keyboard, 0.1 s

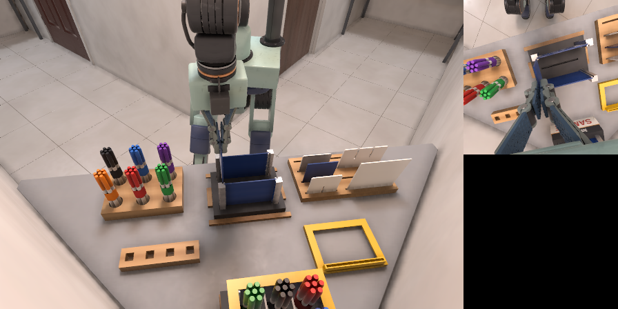R -25 414 418, 0 100 6, 99 0 12, 2. Base. Camera 625, 0 73 68, 100 0 0

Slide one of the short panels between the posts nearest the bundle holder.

> f2 s1 x2
